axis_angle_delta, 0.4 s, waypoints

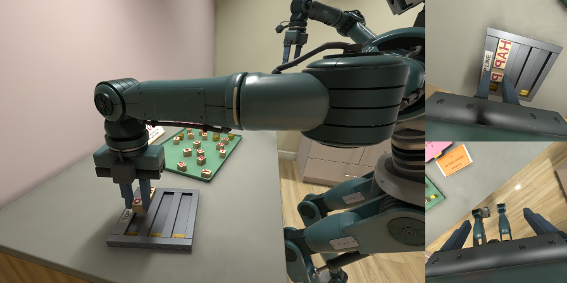R 394 -136 277, 0 0 -100, 0 -100 0, 110. L 371 635 47, 0 1 -100, -78 -62 -1, 23. Base. Camera 60 784 338, 57 -70 -43, -77 -64 3

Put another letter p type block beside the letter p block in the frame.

left position: 0.1 -0.3 -0.4; rotation: -0.57 0.49 -0.66 0.7; gripper: 1.2
base: 0.0 0.0 0.0
